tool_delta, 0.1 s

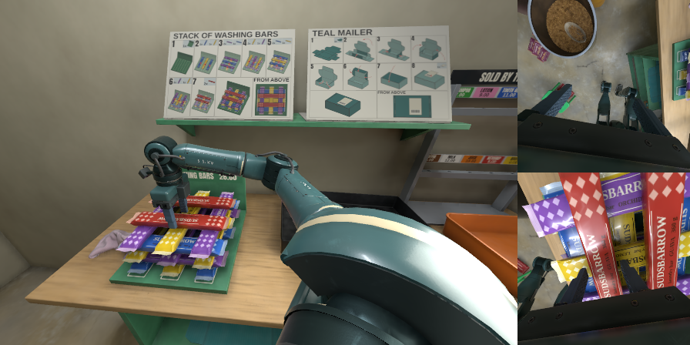R -241 347 409, -1 100 0, 9 0 100, 59. L -454 143 -53, 0 100 0, 57 0 82, 110. Base. Head -55 26. Camera 504, 0 44 90, 100 0 0

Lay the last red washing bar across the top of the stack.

R478503472 L500500500
